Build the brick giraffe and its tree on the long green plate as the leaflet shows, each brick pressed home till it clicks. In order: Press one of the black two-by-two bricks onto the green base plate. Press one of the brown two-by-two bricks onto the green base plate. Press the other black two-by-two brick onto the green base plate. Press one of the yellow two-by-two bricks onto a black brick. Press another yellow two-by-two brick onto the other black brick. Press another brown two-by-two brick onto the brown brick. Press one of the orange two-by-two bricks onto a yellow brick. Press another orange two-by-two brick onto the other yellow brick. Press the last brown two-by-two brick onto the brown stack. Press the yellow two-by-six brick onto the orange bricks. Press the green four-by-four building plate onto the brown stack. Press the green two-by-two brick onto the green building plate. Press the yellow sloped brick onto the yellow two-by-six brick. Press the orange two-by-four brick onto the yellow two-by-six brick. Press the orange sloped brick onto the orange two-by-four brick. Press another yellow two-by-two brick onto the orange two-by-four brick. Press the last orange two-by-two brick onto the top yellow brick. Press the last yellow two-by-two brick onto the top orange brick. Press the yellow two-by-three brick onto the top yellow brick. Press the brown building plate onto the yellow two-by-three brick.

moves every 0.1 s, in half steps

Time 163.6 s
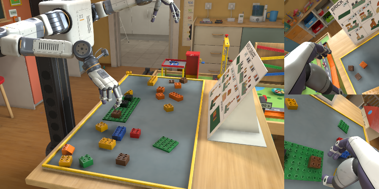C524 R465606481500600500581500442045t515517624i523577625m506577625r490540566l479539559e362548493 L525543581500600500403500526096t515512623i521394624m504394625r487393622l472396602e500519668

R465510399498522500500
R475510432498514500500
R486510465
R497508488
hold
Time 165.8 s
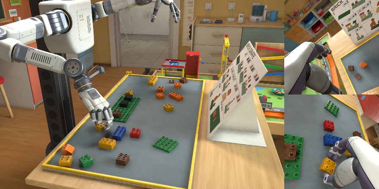C524 R460619465500600500575500434037t515521624i523573625m506573625r490540566l479539559e362547493 L526543581500600500403500526096t515512623i521394624m504394625r487393622l472396602e500519668

Rt500504500i500496500
Rt500504500i500496500m500496500
Rt500504500i500496500m500496500
Rt500499500i500501500
Rt501506499i500498500m500499500
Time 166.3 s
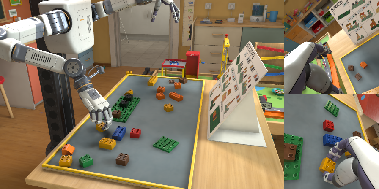C524 R460619465500600500575500434030t515523625i524569625m506568625r490540566l479539559e362547493 L526543581500600500403500526096t515512623i521394624m504394625r487393622l472396602e500519668

Rt502520495i499492498m500493498r500500498l500501498
Rt503532489i498485496m500488495r500500497l501500497
Rt503532488i498484495m500485494r500500497l501501497
Rt503532487i498482494m499483493r500500497l501501497
Rr500500497
R500500502r500500497l500500498
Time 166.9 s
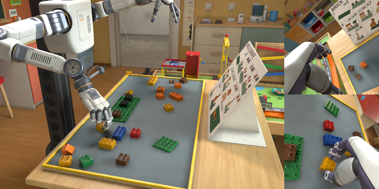C524 R460619465500600500575500434026t515528624i523568625m506568625r490540561l479540555e362547493 L526543581500600500403500526096t515512623i521394624m504394625r487393622l472396602e500519668

Rr500500497l500500498
R500496500
R500484500r500501497l500501498
R501466508
R513448541500492500500e494506504
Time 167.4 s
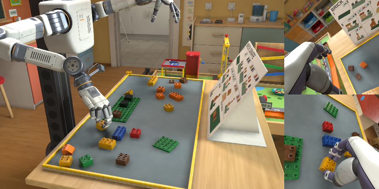C524 R460616466500600500575500434026t515528624i523568625m506568625r490541557l479541552e361548493 L526543581500600500403500526096t515512623i521394624m504394625r487393622l472396602e500519668

R525440578500484500500r499501499l500501499e496506502
R535450607500474500500e508502497
R538468621500466500500
R541482629500462502500r500502499
R541488629502460502500
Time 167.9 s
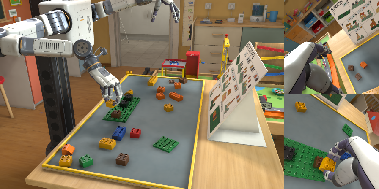C524 R468605491500600499588500453026t515528624i523568625m506568625r490542556l478542551e364547492 L526543581500600500403500526096t515512623i521394624m504394625r487393622l472396602e500519668

R540494621502464500500
R539502607502470500500
R531516568500480500500
R524530528500488500500
R514528503
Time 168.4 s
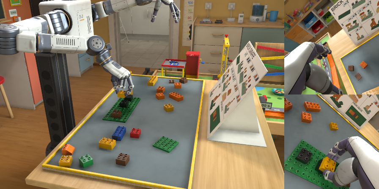C524 R476607512500600499596500474026t515528624i523568625m506568625r490543556l478542551e376544489 L526543581500600500403500526096t515512623i521394624m504394625r487393622l472396602e500519668

R506516496
hold
hold
hold
R500508494500498500500
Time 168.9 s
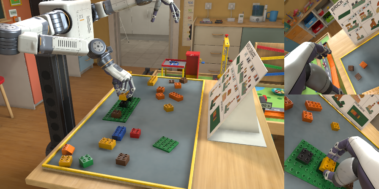C524 R477609512500600500597500474026t515528624i523568625m506568625r490543556l478542551e377544488 L526543581500600500403500526096t515512623i521394624m504394625r487393622l472396602e500519668

R501514492
R501516490
R502512494
R502514498t502531488
R500520500
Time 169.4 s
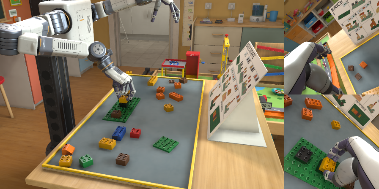C524 R477612511500600500597500475026t515527624i523568625m506568625r490543556l478542551e378544488 L525542581500600500403500526096t515512623i521394624m504394625r487393622l472396602e500519668

R496526502
R494530502
R494530502502500502500
Rt505533487i499484495m500485494
hold
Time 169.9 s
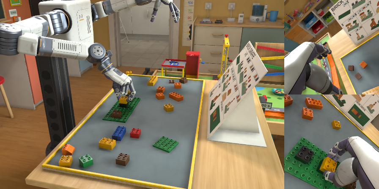C524 R477613511502600499597498475025t514527624i524567625m506567624r490543556l478542551e378544488 L525542582500600500403500526096t515512623i521394624m504394625r487393622l472396602e500519668

hold
R496516502t502517495i499492498m500492498
R498508500t499500500i499500500m500500501
R500504500t500498500i499502500m500502500
R500500500t500496500i500504500m500503500
R500496500t500491500i500508500m500508500r500499502l500499501
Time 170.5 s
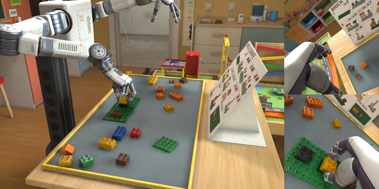C524 R477614511500600500597500475031t514524624i523570625m506570624r490543556l478542551e378545488 L526543581500600500403500526096t515512623i521394624m504394625r487393622l472396602e500519668

R500492500t501491500i500508501m500508501r500500504l501498505
R500482500t501495500i500503500m500504500r500499504l500499503
R504468500500502500500r500497504l501498503
R522442498500516500500m500499500r500497504l501498503
R545424493500532500500r500499505e551472493 Le500498500
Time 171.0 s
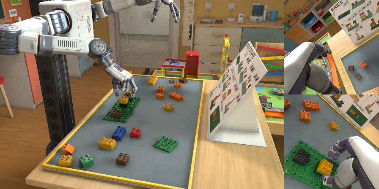C524 R478609511500600500597500474044t515517624i523576625m506576625r490541561l479539555e378544488 L526542581500600500403500526096t515512623i521394624m504394625r487393622l472396602e500519668

R577436489500548500500l500500502
R599464483500558500500r500500502l500500501
R609494484500562500500r500500501l500500501
R609508484498564500500r500500501l500500501
R607522483498564500500
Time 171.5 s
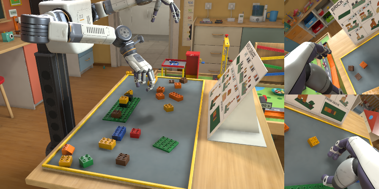C524 R499599507500600501576501435044t515517624i523576625m506576625r490540565l479538558e408535489 L526543581500600500403500526096t515512623i521394624m504394625r487393622l472396602e500519668

R605534485498564500500l500501501
R597542485500556500500e631504555
R587542486500544500500
R559532490498526498500
R530522496498512498500
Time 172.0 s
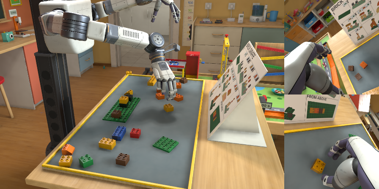C524 R523607503499600501538501408044t515517624i523576625m506576625r490540566l478539560e438537502 L526543581500600500403500526096t515512623i521394624m504394625r487393622l472396602e500519668

R510510497
hold
R500500500
hold
hold
R498518498
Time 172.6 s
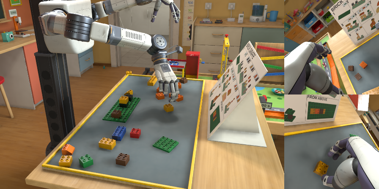C524 R525609503500600500536500407044t515517624i523576625m506576625r490540566l478539560e439537502 L526543581500600500403500526096t515512623i521394624m504394625r487393622l472396602e500519668

R498534496
R500546496
R502542498
R500532500
R500518500
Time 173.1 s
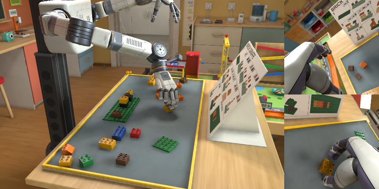C524 R525618502500600500536500407044t515517624i523576625m506576625r490540566l478539560e440541503 L526543581500600500403500526096t515512623i521394624m504394625r487393622l472396602e500519668

R498508500
hold
R500500500
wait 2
Rt500505500i500496500m500496500
hold
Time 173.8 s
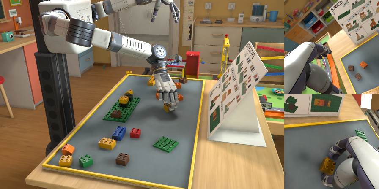C524 R525619502500600500536500407044t515517624i523576625m506576625r490540566l478539560e440542503 L526543581500600500403500526096t515512623i521394624m504394625r487393622l472396602e500519668

Rm500496500
R500500498t500504500i500497500m500496500
Ri500497500m500496500
Rt500503500i500497500m500496500
Rt500503500i500497500m500496500
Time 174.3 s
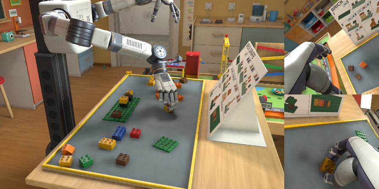C524 R525619502500600500536500407031t515523624i523569625m506569625r490540566l478539560e440542503 L526543581500600500403500526096t515512623i521394624m504394625r487393622l472396602e500519668

Rt500499500i500497500m500501500
Ri500497500
Rt501512497i500497499m500495498r500500499l501500499
Rt502526493i499492498m500488496r500500497l501500497
Rt504534488i498486496m500484494
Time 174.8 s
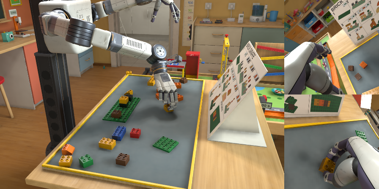C524 R525619502500600500536500407028t515525624i524568625m506568625r490540566l479539559e440542503 L526543581500600500403500526096t515512623i521394624m504394625r487393622l472396602e500519668

R500500502i498485495r500500497l501500497
Rt503531488i498483495m499483494r500500497l501500498
Rr500500497l500500498
Rr500500497l500500498
R500492500
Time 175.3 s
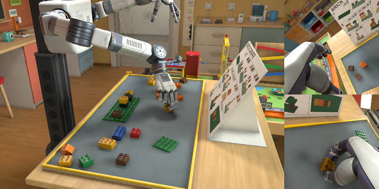C524 R525619502500600500536500407026t515527624i523567625m506567625r490540560l479539554e440542503 L526543581500600500403500526096t515512623i521394624m504394625r487393622l472396602e500519668

R498476502r500501497l500501498
R475456514500490500500
R437446536500474500500
R404448552500454500500r499501498l500501498
R390464561500438500500
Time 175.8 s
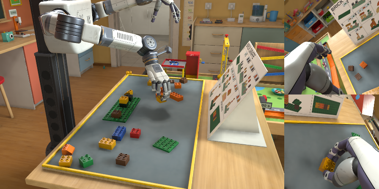C524 R515609508500600499551499414026t515527624i523567625m506567625r490541557l479541552e429537496 L526543581500600500403500526096t515512623i521394624m504394625r487393622l472396602e500519668

R387478564502428502500
R387486566502422502500r500502499l500501500
R391488567502426502500
R393490567500432500500
R416502552500446500500
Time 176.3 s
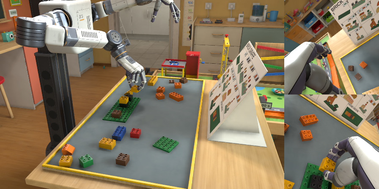C524 R487605525500600499591500458026t515527624i523567625m506567625r490543556l478542551e398539488 L526543581500600500403500526096t515512623i521394624m504394625r487393622l472396602e500519668

R450522525502466500500
R482532503502482502500
R498526494
R502512496
R500504498
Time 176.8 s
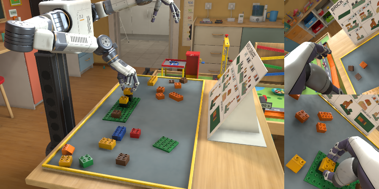C524 R481609527500600500597500474026t515527624i523567625m506567625r490543556l478542551e390541487 L526543581500600500403500526096t515512623i521394624m504394625r487393622l472396602e500519668

Re504492502
hold
hold
hold
R502506496500498500500
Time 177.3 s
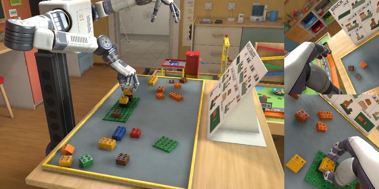C524 R481610527500600500597500474026t515527624i523567625m506567625r490543556l478542551e390540487 L526543581500600500403500526096t515512623i521394624m504394625r487393622l472396602e500519668

R503512492500496500500
R505514492
R504512494t502531488i499484495m500483493
R502514498
R498520500
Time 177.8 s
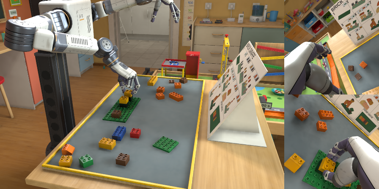C524 R482612526500600500597500476026t515527624i524567625m507567625r490543556l478542551e391541487 L525542581500600500403500526096t515512623i521394624m504394625r487393622l472396602e500519668

R496528502
R494532502
R494530502t503532487m498485494
hold
hold
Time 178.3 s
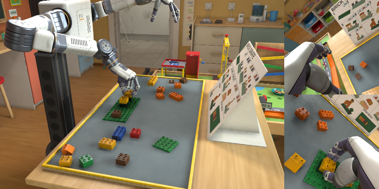C524 R482613526502600499597498476025t515526623i524567625m505566624r490543556l478542551e391541487 L525542582500600500403500526096t515512623i521394624m504394625r487393622l472396602e500519668

hold
hold
R496516500t502517496i499493498m500492498 L505502512
R498508500t500499500i500499500m500499500 L508502533
R500504500t500498500i500502500m500502500 L513502569
R500500500t500496500i500504500m500504500 L517500601
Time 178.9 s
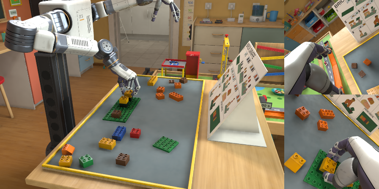C524 R482613526500600500597500476030t515524624i524569625m505568624r490543556l478542551e391541487 L527543591500600500403500526096t515512623i521394624m504394625r487393622l472396602e501520674

Rt500493500i500508500m500508500r500499502l500499501 L518498622e502512614
R500492502t500492500r500496503l501498505 L515498627e494512618
R500480502t500495501m501504501r500499505l500499503 L517500627e486514619
R506466506t500499501r500499503l501499505 L517502625
R528452534500506500500m501501501r500501505l501499504 L517502625
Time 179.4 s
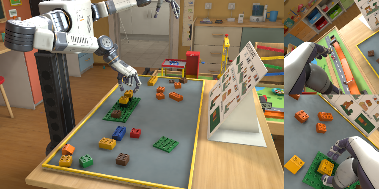C524 R482609527500600500597500475044t514517624i524576625m506576625r490541561l478540556e391541487 L531543622500600500403500526096t515512623i521394624m504394625r487393622l472396602e500524704

R551448568500512500500e600462509 L517500625
R574458595500518500500r500501503l500499502 L519500628
R583476604500522500500r500500502 L521502628
R589490606500524500500l500500501 L519502626
R593496601500526500500 L516500621
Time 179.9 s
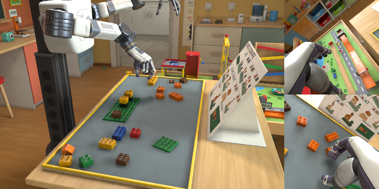C524 R501601550500600500591500459044t515517625i524576625m506576625r490541565l478539559e424533495 L536543654500600500403500526096t515512623i521394624m504394625r487393622l472396602e489530729

R602502591500526500500r500499501e650486591 L513498607e447514571
R608508584500526500500 L512500587e454508555
R615512574500526500500 L508500555
R618516568500526500500 L504502528
R618518564500524498500 L501500508
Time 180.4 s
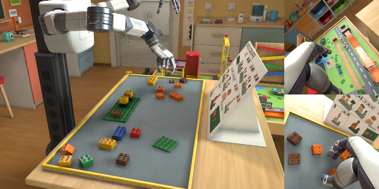C524 R529604570499600500579501439044t515517625i524576625m506576625r490540566l478539559e456533519 L538543670500600500403500526096t515512623i521394624m504394625r487393622l472396602e480533741

R618518564500522498500
R610520562498520498500
R594520555498516498500
R564518536
R535514516500504498500
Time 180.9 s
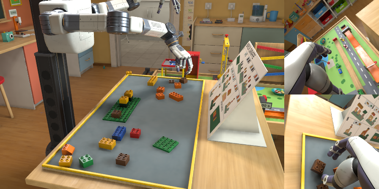C524 R552608583499600500571500429044t515517625i524576625m506576625r490540566l478539559e472540546 L538543670500600500403500526096t515512623i521394624m504394625r487393622l472396602e480533741

R512508503
hold
hold
hold
R502518500500498500500
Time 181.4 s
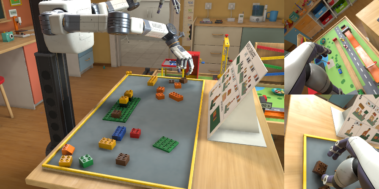C524 R552609583500600500570500429044t515517625i524576625m506576625r490540566l478539559e472541548 L538543670500600500403500526096t515512623i521394624m504394625r487393622l472396602e480533741

R504534500500496500500
R502546500
R502542500
R500532500
R500520500
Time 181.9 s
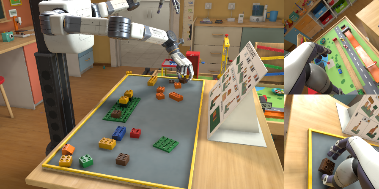C524 R553618583500600500572500430044t515517625i524576625m506576625r490540566l478539559e473546549 L538543670500600500403500526096t515512623i521394624m504394625r487393622l472396602e480533741

hold
hold
hold
Rt500506500i500496501m500495500
hold
Rt500506500i500495500m500495500
